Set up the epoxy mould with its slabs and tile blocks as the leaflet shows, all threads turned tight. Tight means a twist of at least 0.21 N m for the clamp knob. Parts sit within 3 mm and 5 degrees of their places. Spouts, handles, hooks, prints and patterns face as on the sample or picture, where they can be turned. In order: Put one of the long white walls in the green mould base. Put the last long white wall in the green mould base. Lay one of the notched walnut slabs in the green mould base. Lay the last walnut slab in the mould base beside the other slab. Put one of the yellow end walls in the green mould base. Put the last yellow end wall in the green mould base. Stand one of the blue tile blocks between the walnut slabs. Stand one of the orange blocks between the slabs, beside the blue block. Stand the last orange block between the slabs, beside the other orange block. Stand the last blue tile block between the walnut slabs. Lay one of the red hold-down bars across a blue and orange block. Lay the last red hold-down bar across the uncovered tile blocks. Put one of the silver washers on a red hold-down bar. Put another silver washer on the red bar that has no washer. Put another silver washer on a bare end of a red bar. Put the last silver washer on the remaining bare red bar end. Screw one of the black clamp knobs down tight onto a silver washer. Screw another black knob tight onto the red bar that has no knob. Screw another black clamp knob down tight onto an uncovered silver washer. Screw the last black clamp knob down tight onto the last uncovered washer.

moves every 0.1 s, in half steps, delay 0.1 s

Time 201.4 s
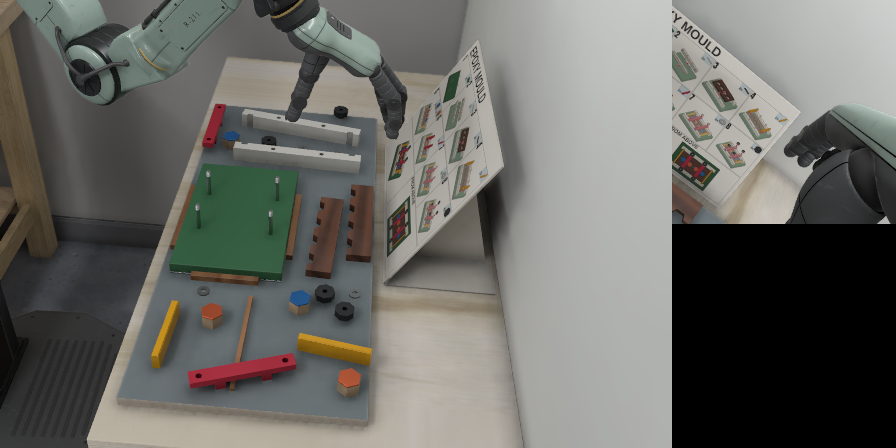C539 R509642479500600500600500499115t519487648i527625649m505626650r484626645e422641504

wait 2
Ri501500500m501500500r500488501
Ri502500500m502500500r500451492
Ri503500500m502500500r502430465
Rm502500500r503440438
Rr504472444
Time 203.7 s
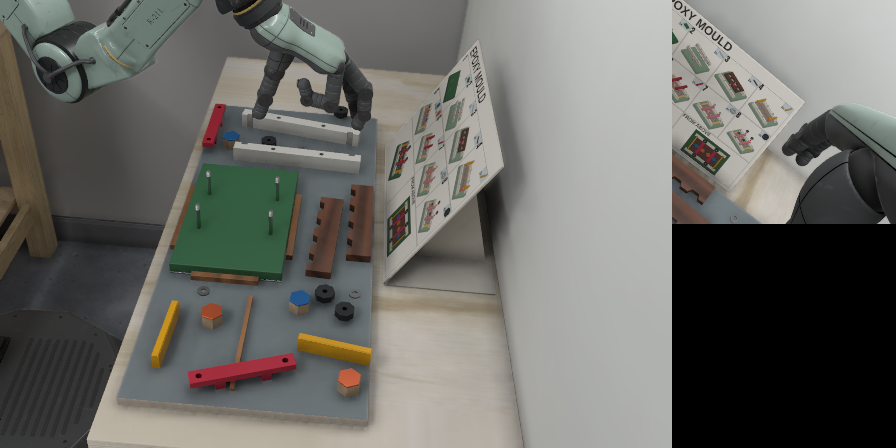C539 R497641479500600500600500499115t519487647i530625649m508626650r486548580e410641504

hold
hold
R495508519500490500500t500503501i500495501m500497500
R495524541500480500500t500506501i500491501m500494500
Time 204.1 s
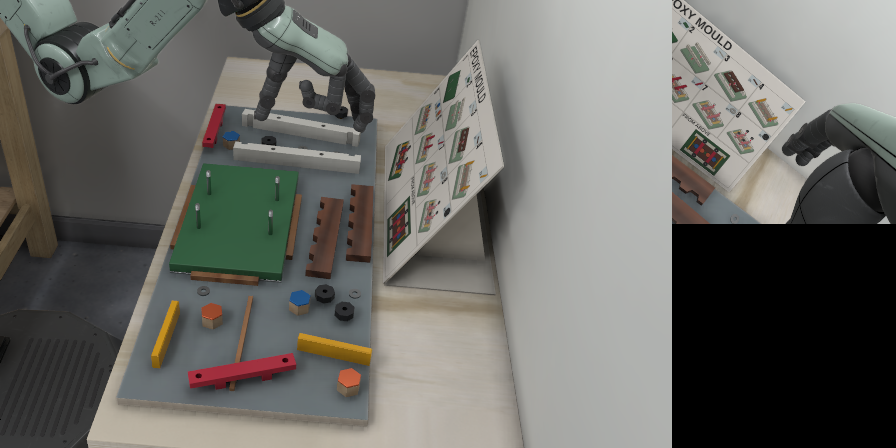C539 R498642479500600500600500499115t519487647i530625649m508626650r486548580e410641504

R496540562500468500500t500509501i500489500m500491500
R498552578500460500500t500510501i500490500m500490500
R497556587500456500500t500510500i500490500m500489500
R494556590500454500500t500511500i500490500m500489500
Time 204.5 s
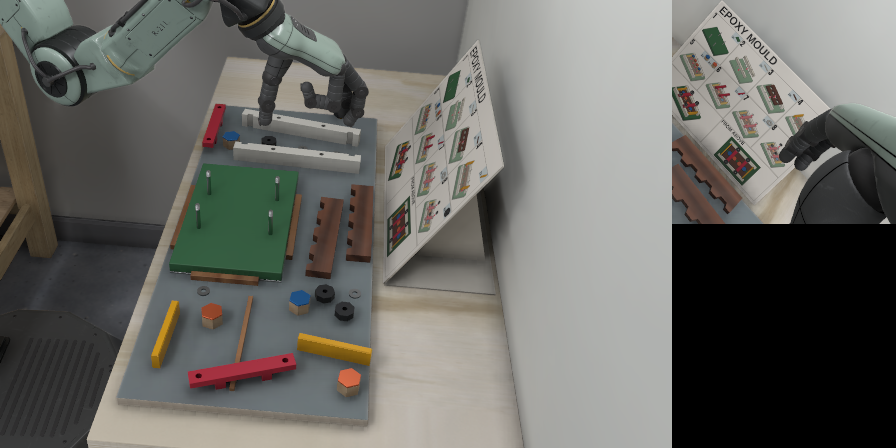C539 R497650492500600500598500522099t520496649i530612650m508617650r486548580e407645509

R492556589502454501500t500510500i500489500m500489500
R494558590502454501500t500510500i500489500m500489500
R496558590503454499500t500510500i500489500m500489500
R496558590502452501500t500509500i500489500m500489500
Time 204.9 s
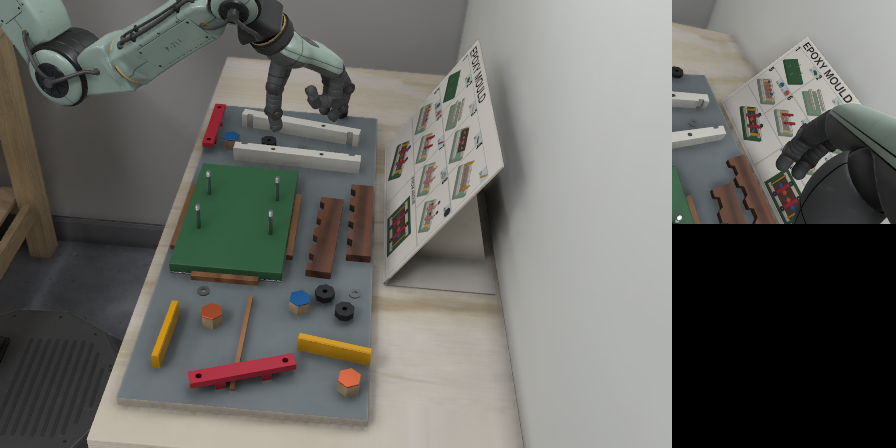C539 R496663512500600499584501555073t520509649i530599650m508603650r486548580e404650517

R494556590500452500500t500509500i500489500m500489500
R494556590500454500500t500509500i500495500m500489500
R494556590502456501500t500509500i500495500m500495500
R495556588503454499500t500509500m500495500
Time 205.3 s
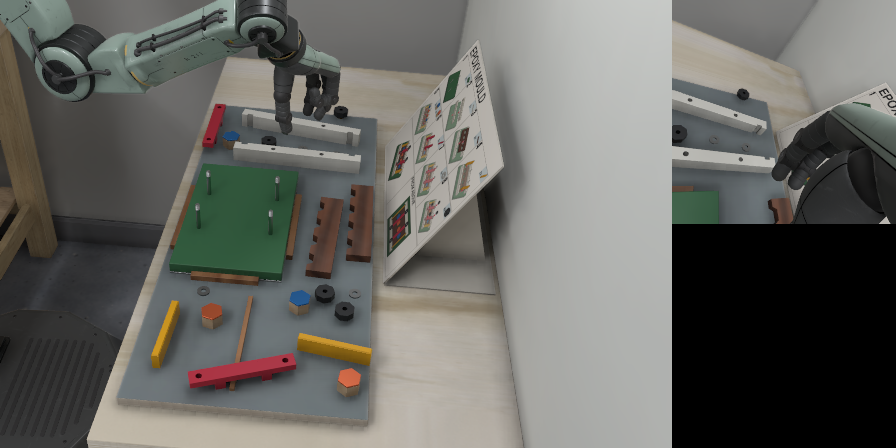C539 R494676532500600499558501581049t520520649i530586650m508589650r486548580e404651523

R495556588503454499500t500508499i500493499m500495499r500500498
R495558588502456501500t500500499i500499500m500499500r500500499
R494566577500462500500t500501500m500499500
R496570561500468500500r500500501
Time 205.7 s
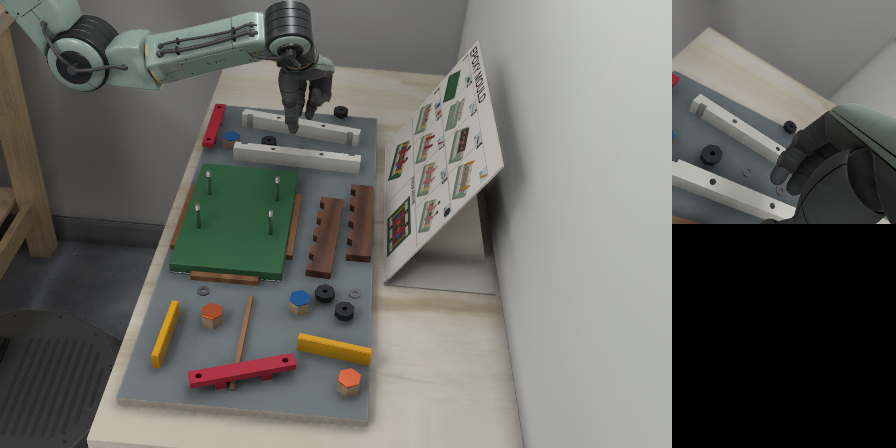C539 R493689552500600500527500596034t520529648i530581650m508583649r486548579e407650530

R499560536501482498500
R500546513501494498500
R497526501
R498508499
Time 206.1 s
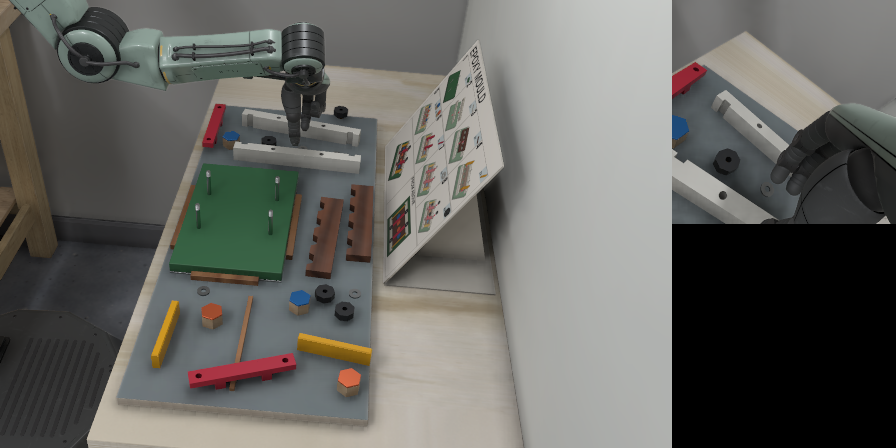C539 R493702561500600499511501599035t520529649i530583650m508583650r486548580e409649534

hold
hold
R504518495
R505538493
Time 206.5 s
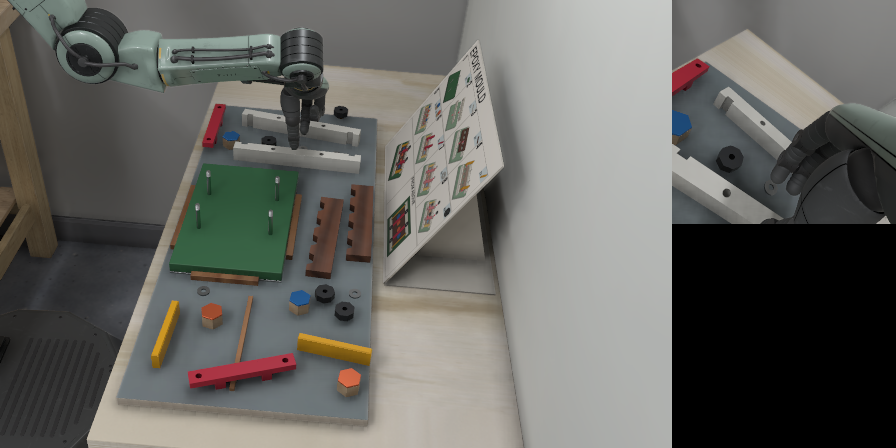C539 R493704561500600500511500599035t520529649i530583650m508583650r486548580e409649534

R502546494
R501540496t500502500i500498500m500499500
R501526498t500506500i500495500m500495500
R500514500i500495500
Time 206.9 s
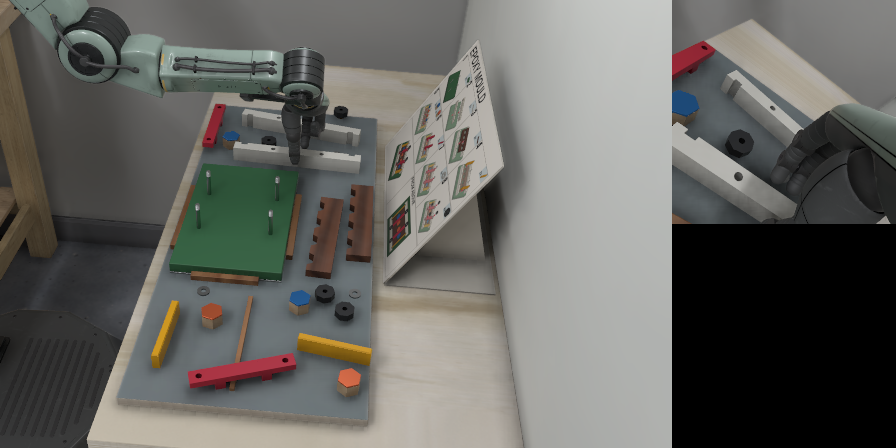C539 R493713560500600500511500599034t520530649i530582650m508583650r486548580e409648533

Rt500505500i500494500m500495500
Rt500505500i500494500m500495500
Ri500494500m500495500
Rt500505500i500499500m500495500
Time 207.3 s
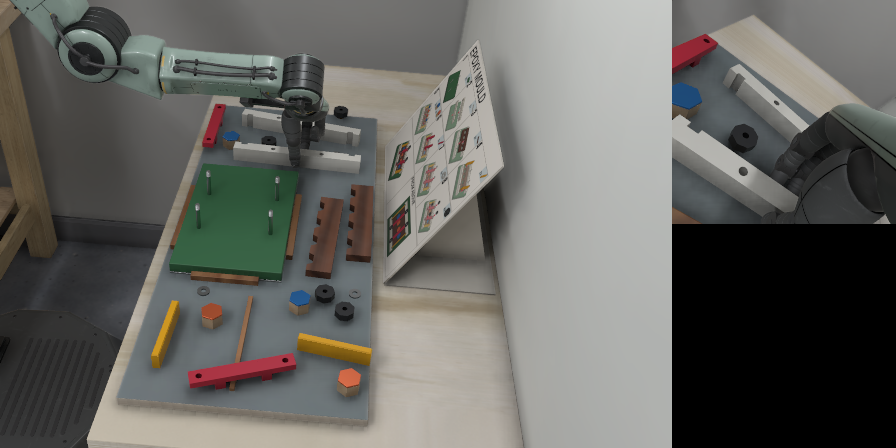C539 R493714560500600500511500599021t520536649i530576650m508576650r486548580e409648533

Rt500503499i500498499m500499499
Rt500508498i500496499m500498499r500500498
Rt501511496i499494498m500496497r500500496
Rt501512496i499494498m500495498
Rt501512497i499493498m500494498r500500496
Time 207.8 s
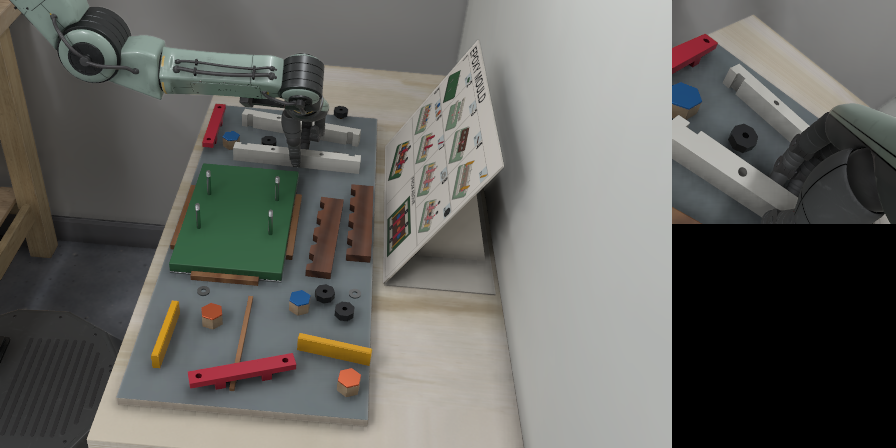C539 R493714560500600500511500599019t520537649i531575650m508575650r486548578e409648533

Rr500500497
Rr500500497
Rr500501497
R500496500
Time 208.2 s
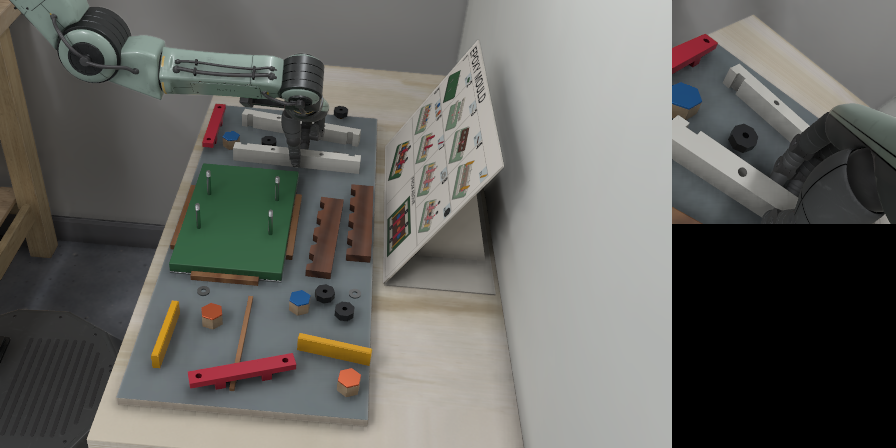C539 R493714560500600500511500599018t520538649i531574650m508575650r486548574e409648533

R500478500r500501497
R500456500
R497430497r500501497
R494412493500506500500
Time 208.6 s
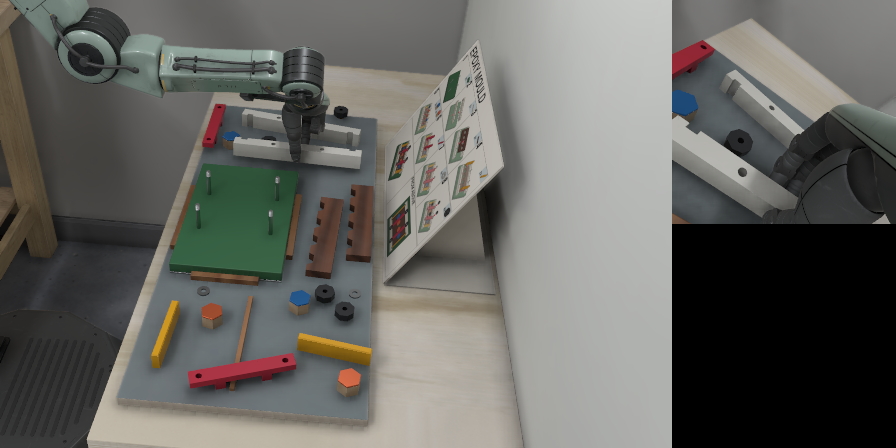C539 R493710560500600500511500599018t520538649i531574650m508575650r486550570e409649533

R482422478502520501500
R467444462501534503500r500501499
R457470454499542502500
R456490451500546500500
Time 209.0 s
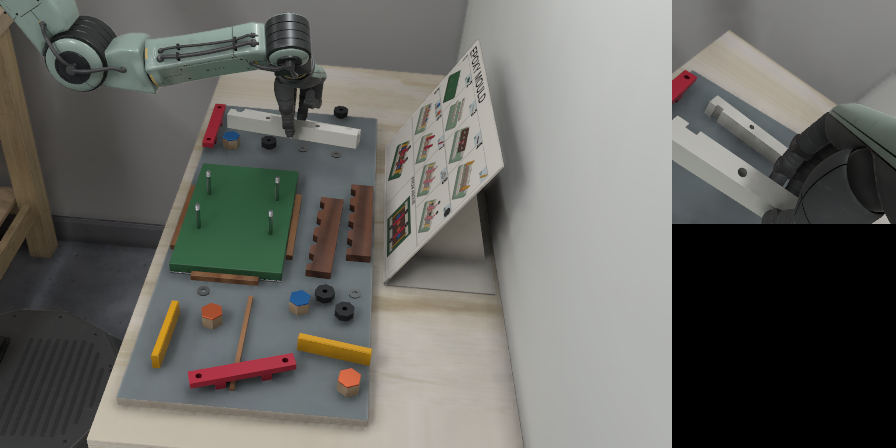C539 R489694555500600500526500597018t520538649i531574650m508575650r486551568e402653532

R455500449500548500500
R457500450499548502500
R457500450499548502500
R457500450500548500500
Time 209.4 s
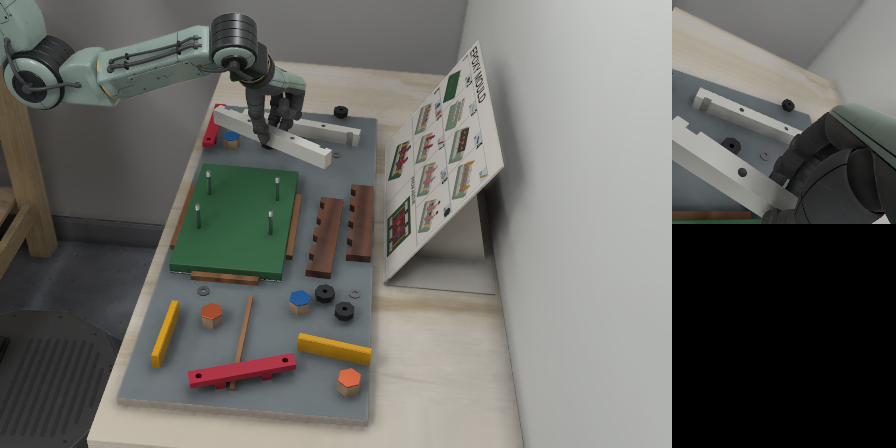C539 R480693544500600500559500581018t520538649i531574650m508575650r486551568e385661530

R455498449500548500500
R455498449499548502500
R456500451497546501500
R456500451497546501500
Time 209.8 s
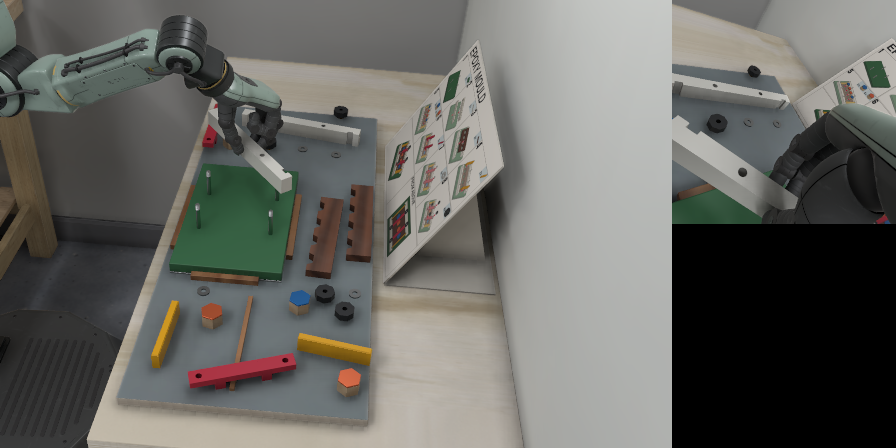C539 R470692532500600501585500553018t520538649i531574650m508575650r486551568e369666531

R457500450497548501500
R458498448498548499500
R458498452500546500500
R459500455499542502500
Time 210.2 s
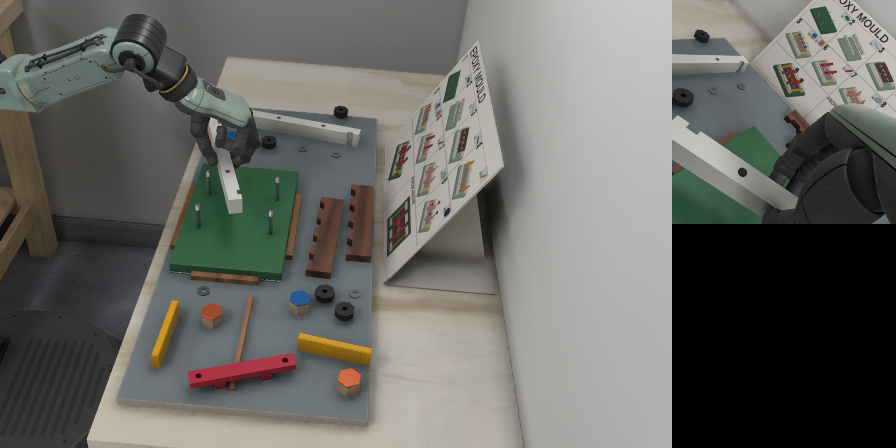C539 R460693521500600500598500519018t520538649i531574650m508575650r486551568e356668534

R470504465497532501500
R482506478497520501500
R492504488497510501500
R496502494499506502500
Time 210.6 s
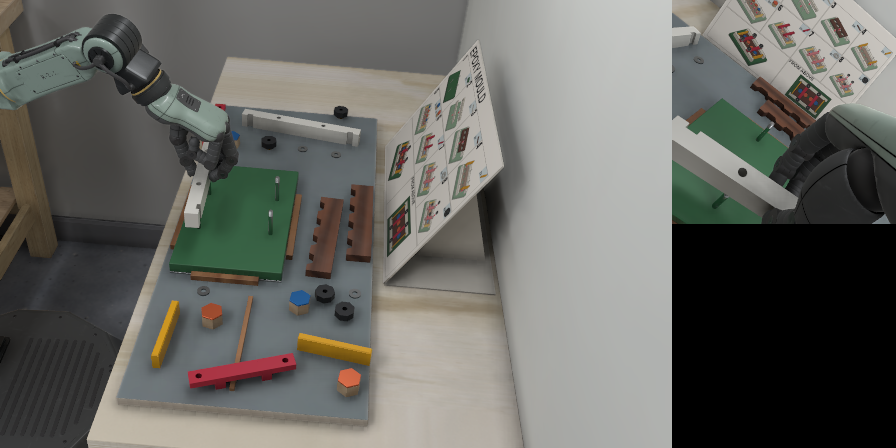C539 R453693513500600500600500494018t520538649i531574650m508575650r486551568e348668537

hold
hold
hold
R502506501498498499500
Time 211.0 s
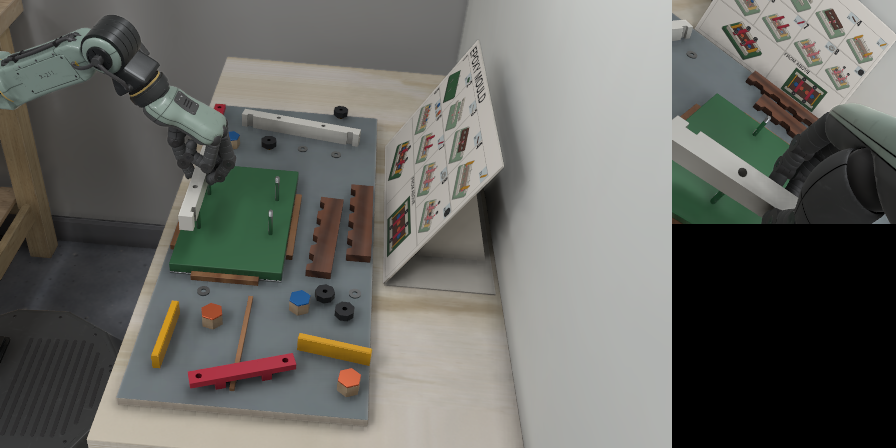C539 R453694513499600500600501491018t520538649i531574650m508575650r486551568e348668537

R504512500
R502514501498500499500t502512497
R500514500
hold
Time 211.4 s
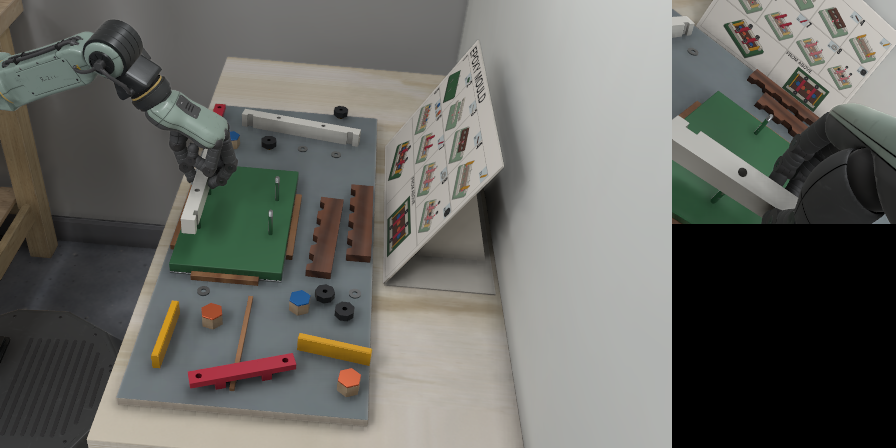C539 R454696512500600499600500492018t520538649i531574650m508575650r486551568e347668537

hold
hold
R496500500500500494500
R494502500500498489500
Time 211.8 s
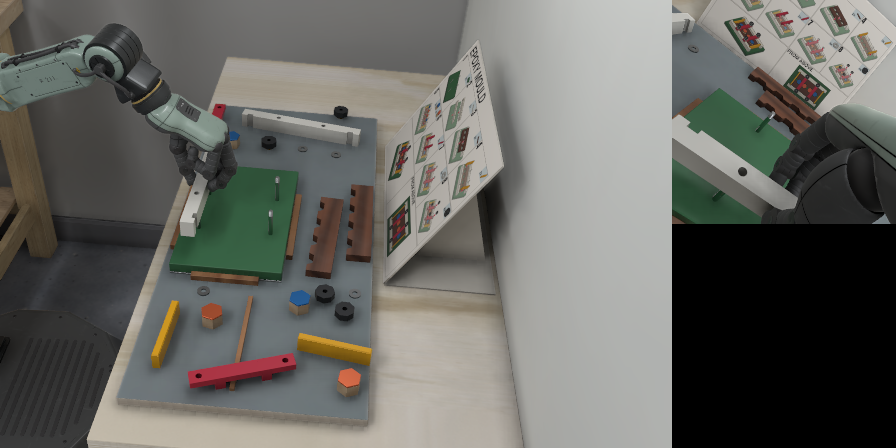C539 R453697512500600499600500492018t520538649i531574650m508575650r486551568e346668538

R494506500501498492500
R498510499
R502512501500500504500
R504508500500500511500
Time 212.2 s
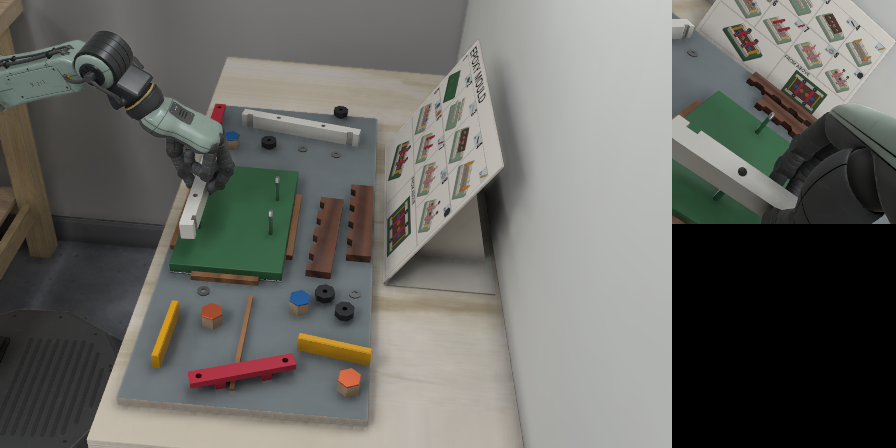C539 R453699512505600499600495493018t520538649i531574650m508575650r486551568e342668539

R504502500
hold
hold
hold
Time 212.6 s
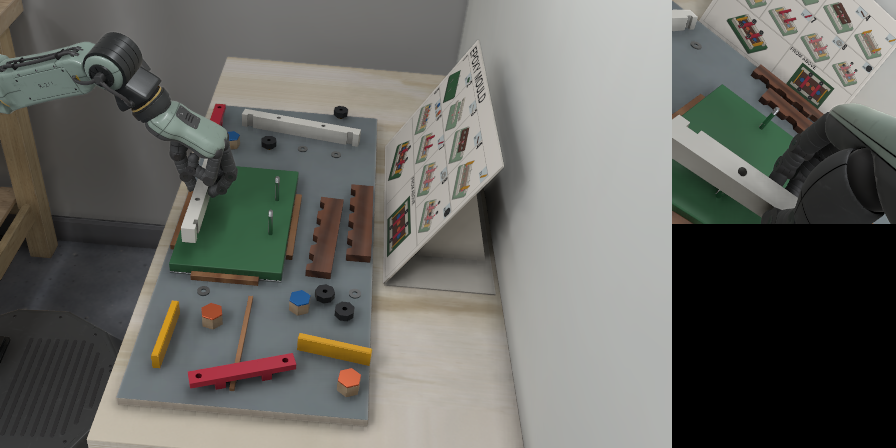C539 R453700512500600499600500493018t520538649i531574650m508575650r486551568e345668538

hold
R500512500499500502500
R498526499
R497530501502500501500
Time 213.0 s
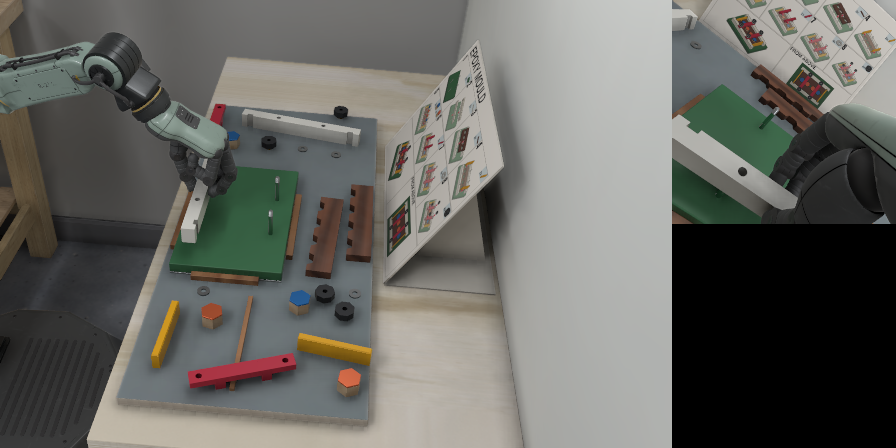C539 R453701512500600499600500493018t520538649i531574650m508575650r486551568e345668538

R497528501
R498522499
R500518500t501509497i499495498m500496498
Rt500503499i500498499m500499499
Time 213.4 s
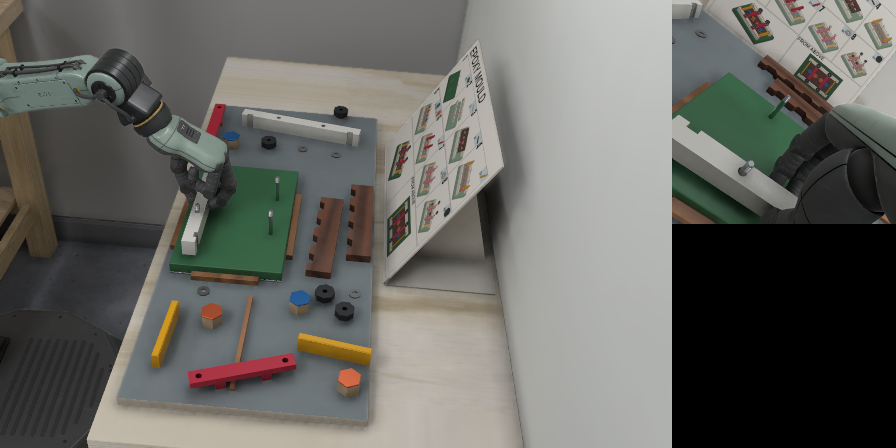C539 R453708512500600500600500493018t520538649i531574650m508575650r486551568e344668539

Rt500499500i500501500m500501500
R498498499
Rt500499500i500501500m500501500
R500500500t500499500i500501500m500501500
Rt500497500i500503500m500503500
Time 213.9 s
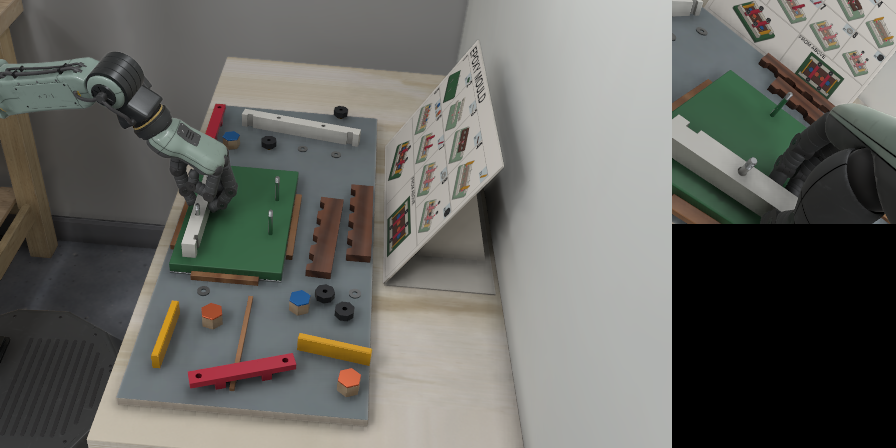C539 R453709512500600500600500493022t520536649i531576650m508577650r486551568e343668539

Rt500494500i500506500m500506500r500499503
Rm500505500r500498507
Rt499497500i500503500r500497508
Rr500498508
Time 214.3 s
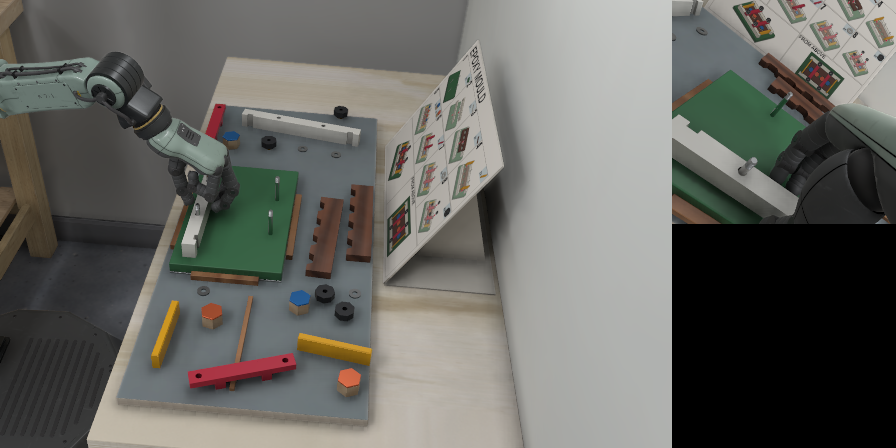C539 R453709512500600500600500493033t520530649i531582650m508582650r486550572e344668539

R500496500
R500478500r500500503
R501456503500498500500t500499500i500501500m500501500
R509440516500490500500r500500501
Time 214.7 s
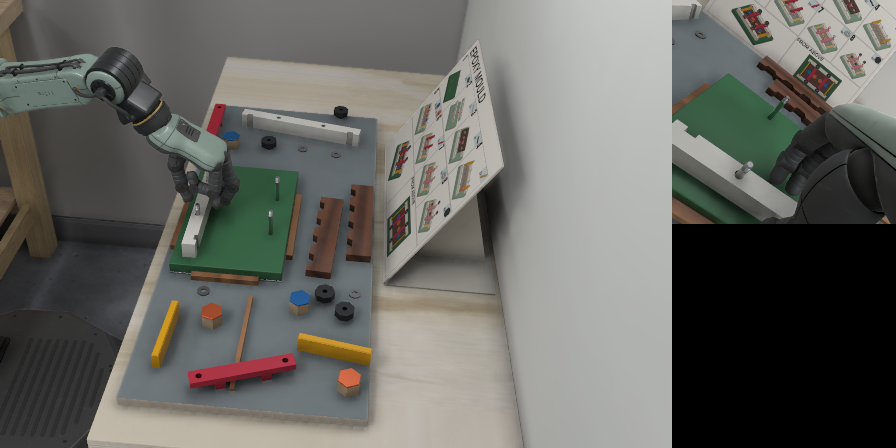C539 R453705512500600500600500493033t519530649i531582650m508582650r486548579e344668538

R520436537500480500500
R536458563500466500500
R547486584501456503500
R551500592501450503500
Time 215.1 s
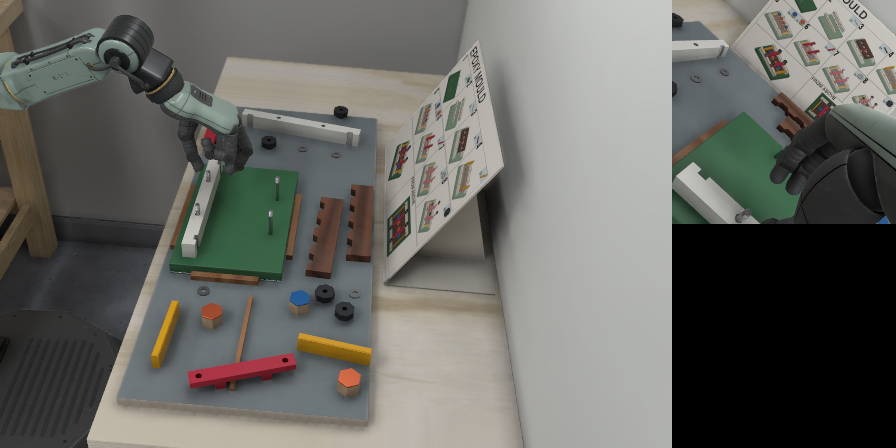C539 R459694523500600499599500513035t519529649i531583650m508583650r486548579e351668536

R552500594502450501500
R552500594503450499500
R550500594503450499500
R550500594503450499500
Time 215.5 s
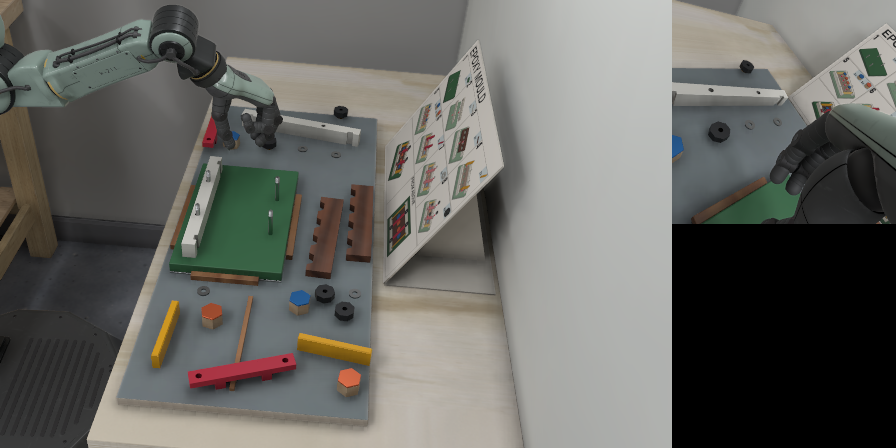C539 R470695544499600499587501549035t519529649i531583650m508583650r486548580e364667535

R553500593503450499500
R553502593503450499500
R552502594503450499500
R552500594502450501500
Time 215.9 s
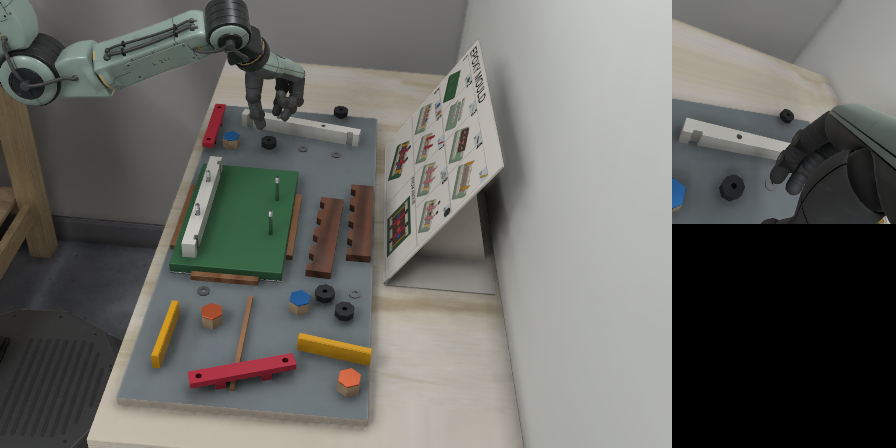C539 R481695564500600499562501578035t519529649i531583650m508583650r486548580e382663536

R551502592502452501500
R544514583503456499500
R537528572503462499500
R525536546503476499500
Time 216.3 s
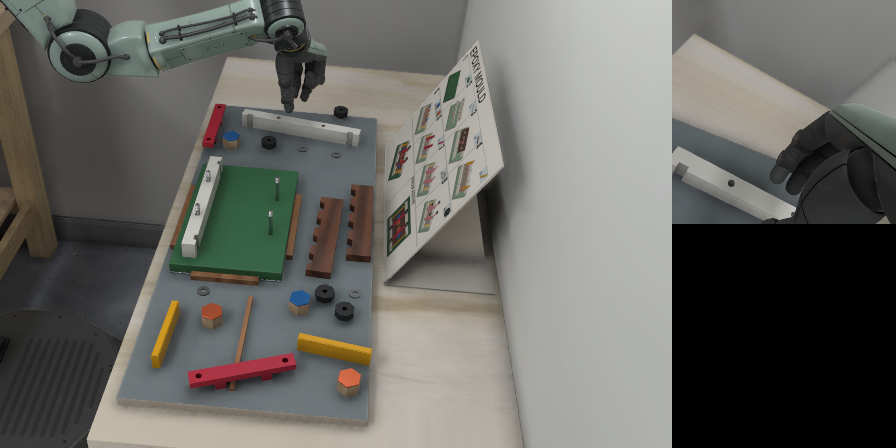C539 R491697583499600499531501595035t519529649i531583650m508583650r486548580e401654542

R512540519501490498500
R502532505501496498500
hold
hold
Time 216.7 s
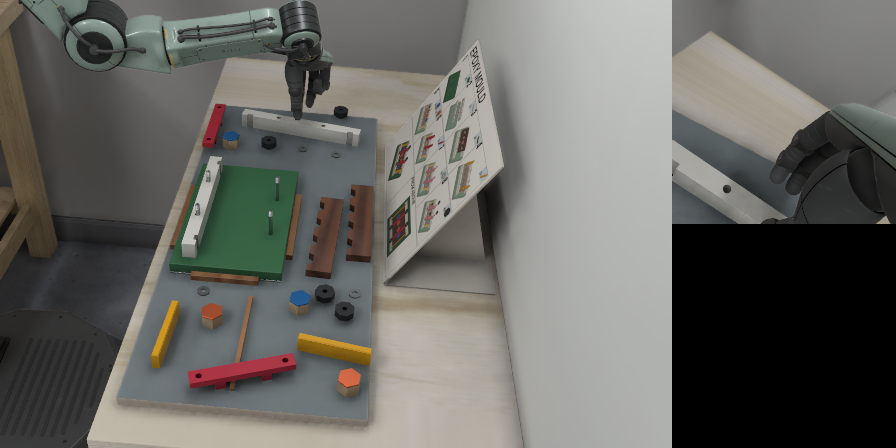C539 R494704588500600500523500597035t519529649i531583650m508583650r486548580e407650545

hold
R500502500
Re500488500
Re500476500
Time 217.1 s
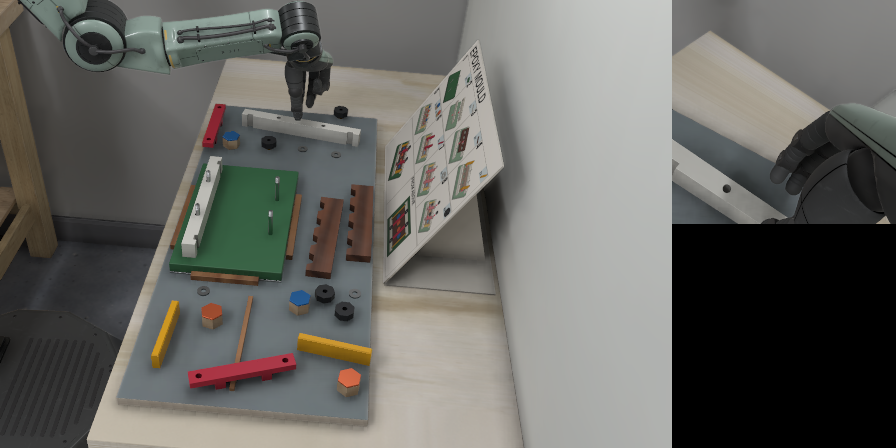C539 R494704588500600500523500597035t519529649i531583650m508583650r486548580e407649545

Re500468500
Re500468500
Re500466500
Re500470500
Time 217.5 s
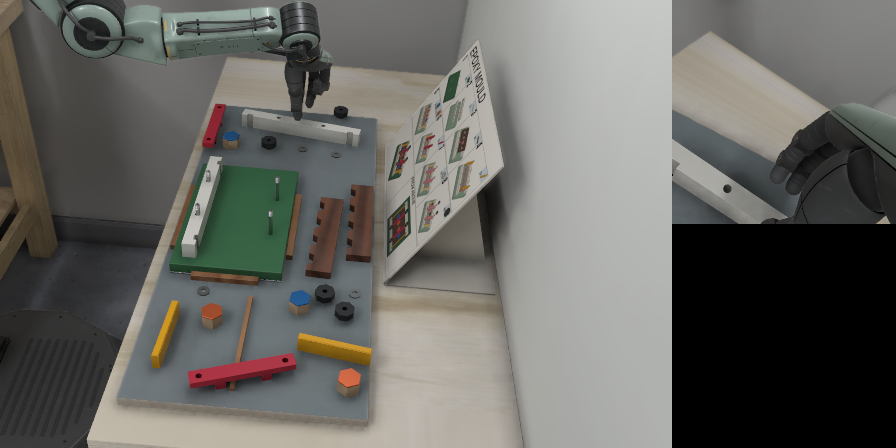C539 R494704588500600500523500597035t519529649i531583650m508583650r486548580e407643545

Re500476500
R500498500
hold
hold
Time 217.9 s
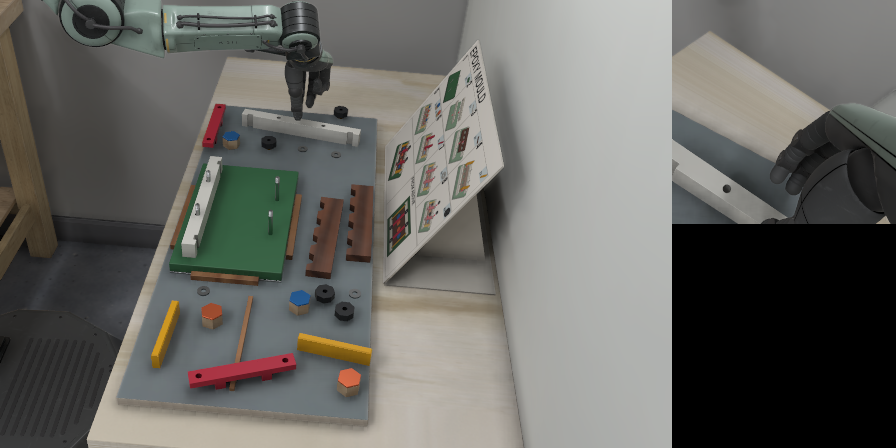C539 R494704588500600500523500597035t519529649i531583650m508583650r486548580e407638545

R500500500
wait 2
R501518498
R499538497
R499544497
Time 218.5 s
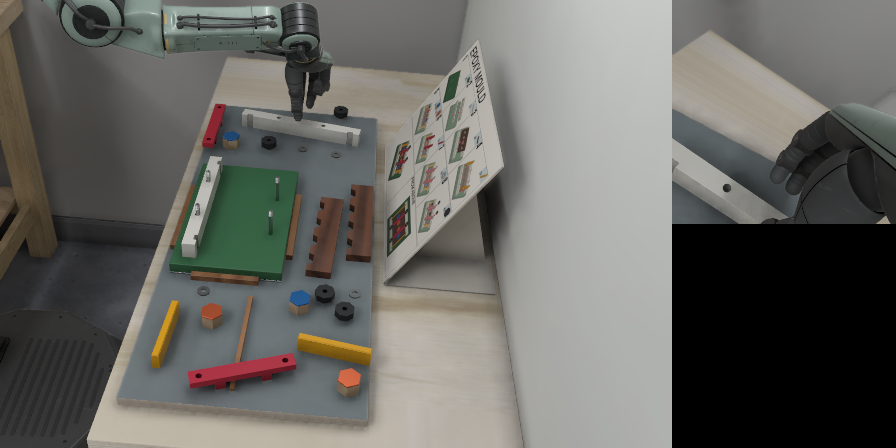C539 R494705588500600500523500597035t519529649i531583650m508583650r486548580e408638545

R501538498t500503500i500497500m500498500
R500526500t500506500i500494500m500495500
R500514500t500506500i500494500m500495500
Rt500506500i500494500m500495500
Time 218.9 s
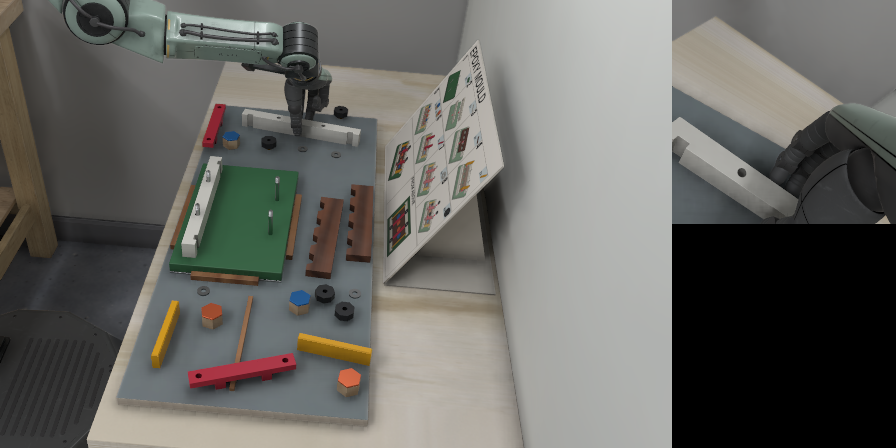C539 R494714588500600500523500597030t519532649i531580650m508581650r486548580e409637545

Rt500505500i500494500m500495500
Rt500505500i500494500m500495500
Rt500500499i500499500m500495500
Rt500505499i499497499m500499499
